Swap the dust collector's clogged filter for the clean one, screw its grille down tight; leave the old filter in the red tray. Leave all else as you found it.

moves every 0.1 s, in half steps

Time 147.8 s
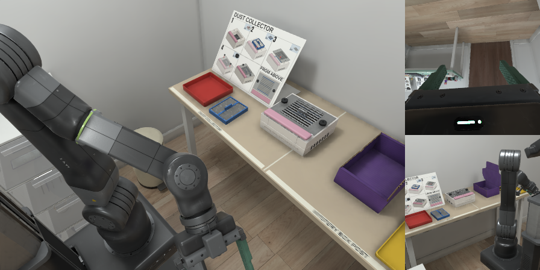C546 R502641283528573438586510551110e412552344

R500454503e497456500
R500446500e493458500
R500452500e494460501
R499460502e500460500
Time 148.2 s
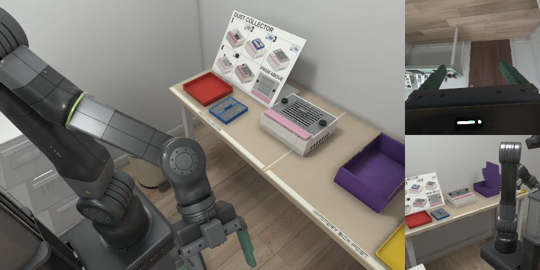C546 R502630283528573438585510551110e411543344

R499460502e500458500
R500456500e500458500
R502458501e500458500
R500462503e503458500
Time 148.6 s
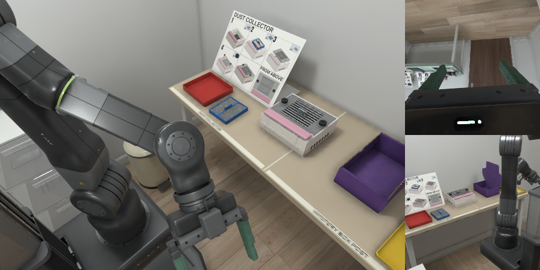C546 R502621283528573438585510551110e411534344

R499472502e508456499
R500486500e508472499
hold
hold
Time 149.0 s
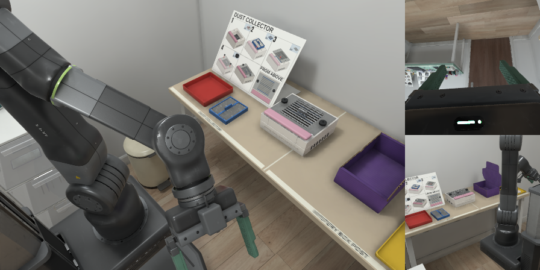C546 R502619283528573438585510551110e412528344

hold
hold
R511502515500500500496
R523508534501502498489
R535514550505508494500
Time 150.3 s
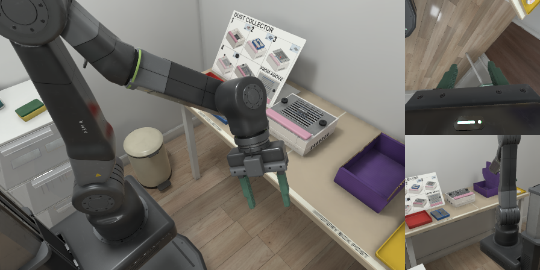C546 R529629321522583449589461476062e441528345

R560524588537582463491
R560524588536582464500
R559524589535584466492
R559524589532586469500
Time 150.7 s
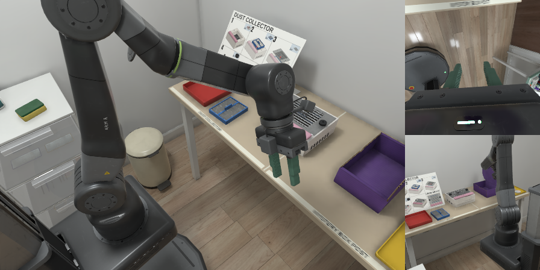C546 R542635341517590460544457421045e456532352

R560524588533586472500
R560524588532588473500
R557522588529588477500
R559522589528590481500
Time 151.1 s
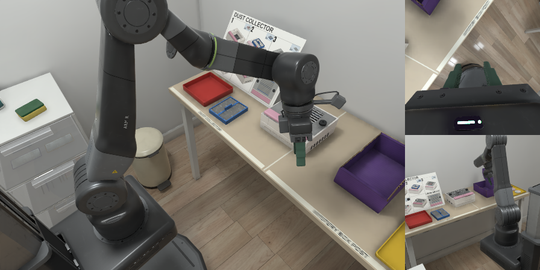C546 R555640360512595471477474406045e470538360

R560522588527590483500
R558524587526592484500
R555522587524592488500
R557520588524592490500
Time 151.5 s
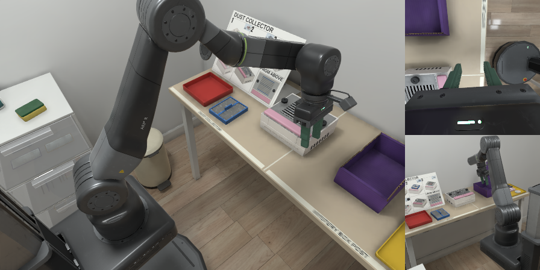C546 R568645379507598483420495441045e484548369

R560522588522592494500
R559522585520590497500
R558522587517582497500
R558520587514568498500
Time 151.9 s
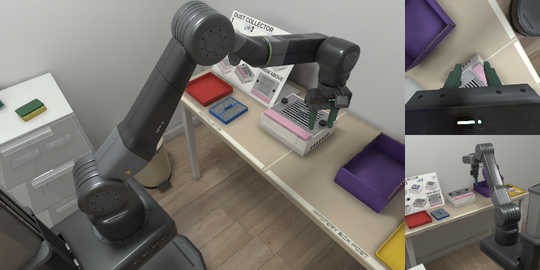C546 R582651399502600494400502503045e496561377

R556520583512552501500
R550518574507536500500
R543514560504520501500
R530510544503508500500
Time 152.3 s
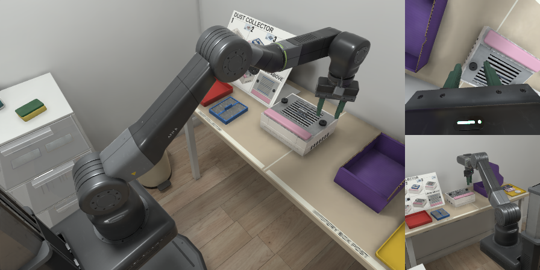C546 R593655415499600499405500532045e507579386

R519506528501504498500
R508500513
hold
R498498499
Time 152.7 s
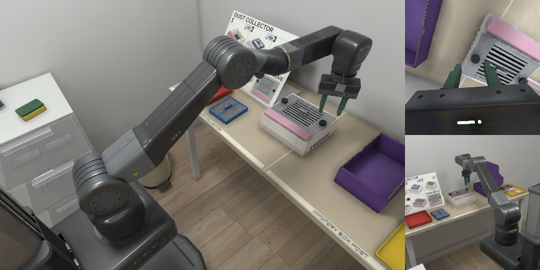C546 R596656419500600500406500534045e509584388

hold
hold
hold
R496496499
hold
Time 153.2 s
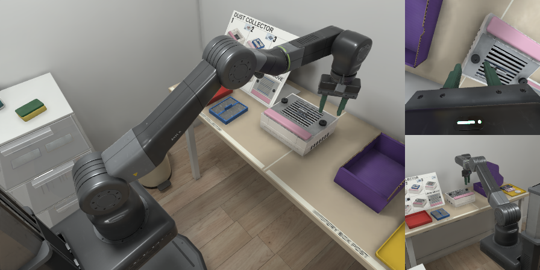C546 R596656419500600500406500534045e509584388

R496496499
hold
hold
hold
R496516502
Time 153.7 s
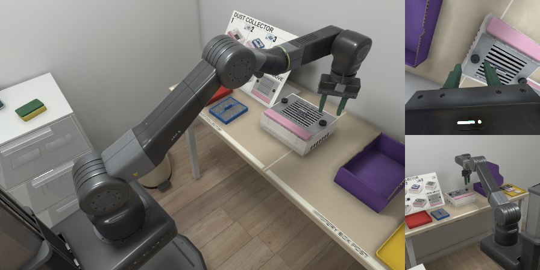C546 R596656419500600500406500534045e509584388

R494534505500498500500
R493546510
R493548510500498500500
R495542506
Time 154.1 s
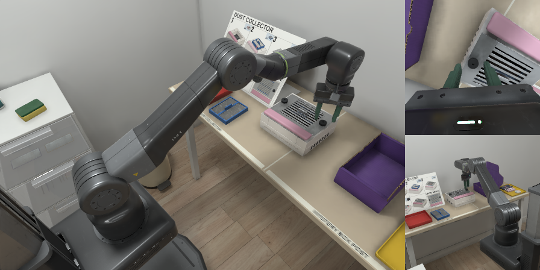C546 R595666421500600500405500532045e509586390

R496530502
R497520500
R497516500
R497508500
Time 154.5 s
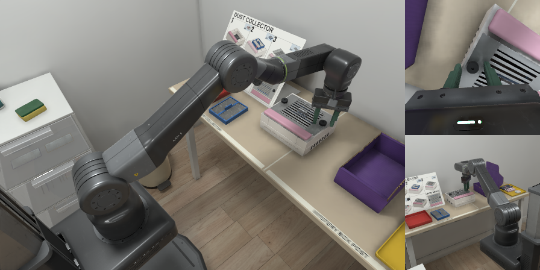C546 R595671421500600500405500532045e510588390

hold
hold
R498498499500500500465
hold
hold
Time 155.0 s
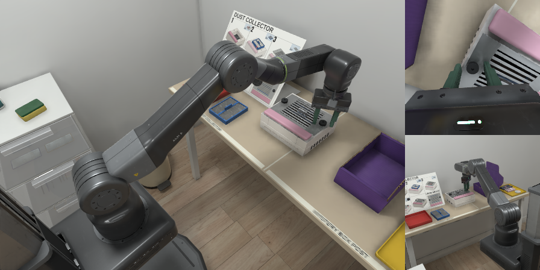C546 R595671421500600500405500532045e510588390

R497498500
hold
hold
hold
hold
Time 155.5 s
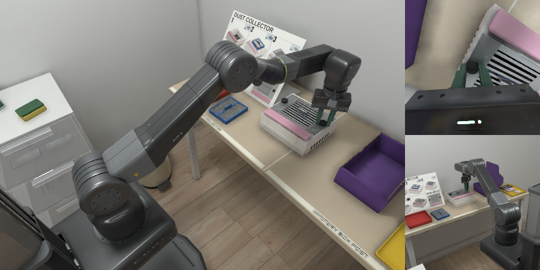C546 R594671421500600500405500532024e510588390

R497498500500452500500
R497498500500402500500
R497498500500384500500
R497498500500384500500
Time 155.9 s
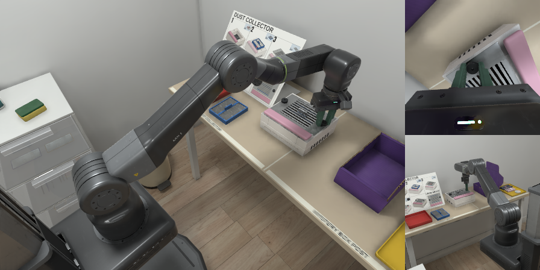C546 R594671421500600499403500476024e510588390

R497498500500384500500
R497498500502382501500
R497498500502382501500
R497498500500384500500
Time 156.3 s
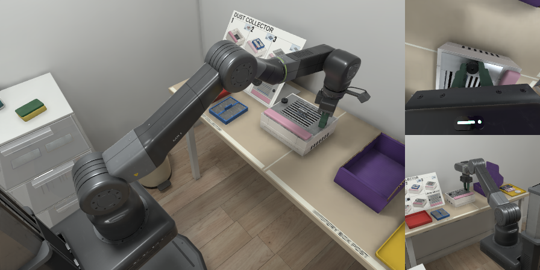C546 R595671421500600500457500410024e510588390

R497498500500384500500
R497498500500382500500
R498498499500382500500
R498498499499384502500
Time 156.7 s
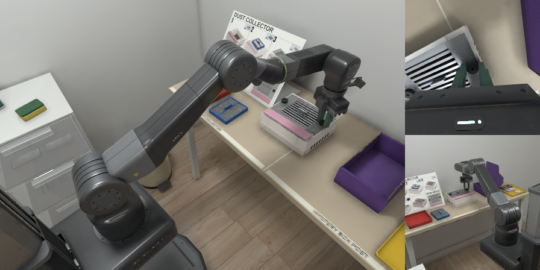C546 R595671421500600500542500409024e510588390

R498498499499384502500
R497498500500384500500
R497498500500382500500
R497498500500382500500
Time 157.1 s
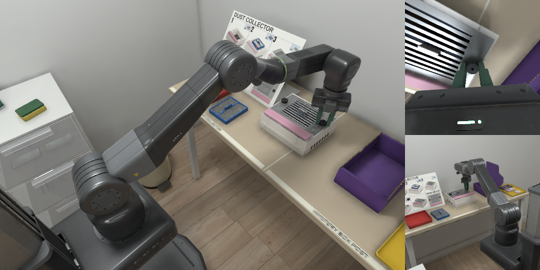C546 R594671421500600500597500475024e510588390

R498498499500384500500
R498498499500384500500
R498498499500382500500
R498498499500382500500
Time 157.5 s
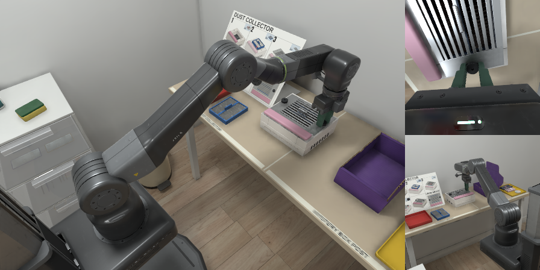C546 R594671421500600500581500558024e510588390

R498498499499384502500
R498498499499392502510
R498498499500432500509
R498498499500476500500
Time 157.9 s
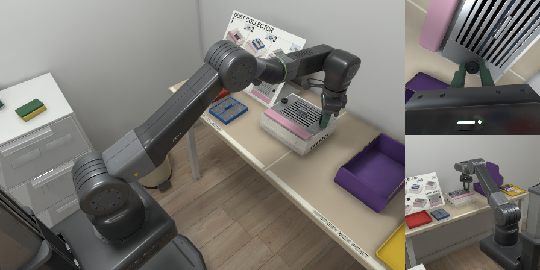C546 R595671421500600500522500598034e510588390

hold
R497498500499508502500
R497498500500548500500
R497498500500592500500
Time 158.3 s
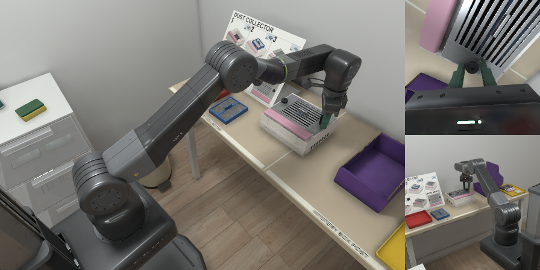C546 R595671421500600500535500594033e510588390

R496498499500614500500
R498498499498616499500
R498498499498616499500
R497498500500618500500
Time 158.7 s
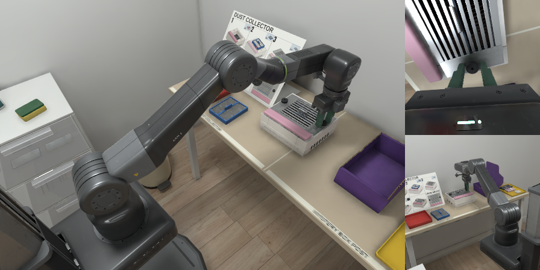C546 R595671421500600500594500535033e510588390

R497498500500618500500
R498498499500616500500
R498498499500616500500
R497498500500616500500
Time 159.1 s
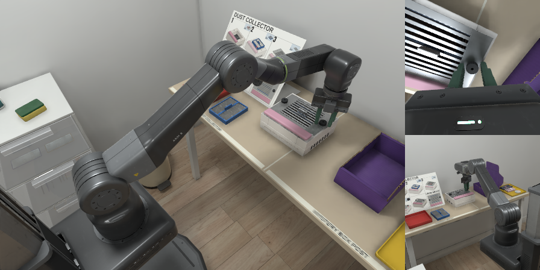C546 R595671421499600500586500450033e510588390

R497498500498618499500
R497498500498618499500
R498498499501616498500
R498498499501616498500
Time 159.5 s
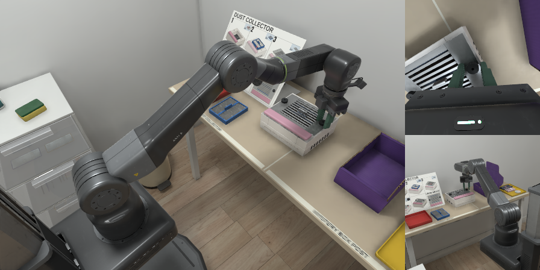C546 R595671421500600500516500401033e510588390

R497498498500616500500
R497498500500616500500
R497498500500618500500
R497498500500618500500
